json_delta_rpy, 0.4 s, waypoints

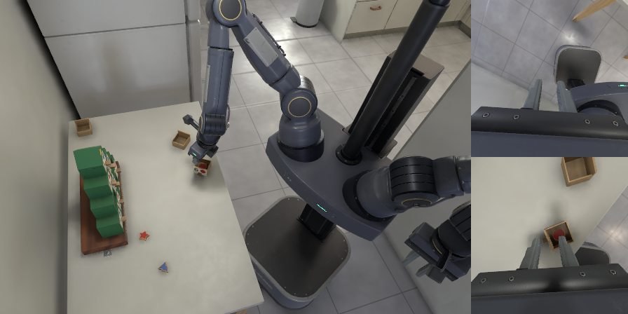R 334 -358 99, 5 -26 -96, -97 -24 1, 30. L 235 323 295, 0 0 -100, 0 -100 0, 25. Base. Camera 743 190 1012, -45 -41 -80, -74 67 7

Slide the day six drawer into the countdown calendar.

{"right": {"position": {"x": 16.0, "y": 8.5, "z": -3.2}, "rotation": {"roll": -8.9, "pitch": -2.6, "yaw": -31.6}}, "left": {"position": {"x": 0.4, "y": -0.1, "z": -0.1}, "rotation": {"roll": 0.0, "pitch": 0.1, "yaw": 0.0}}, "base": {"forward": 0.0, "left": -0.1, "turn_left": 0.0}}
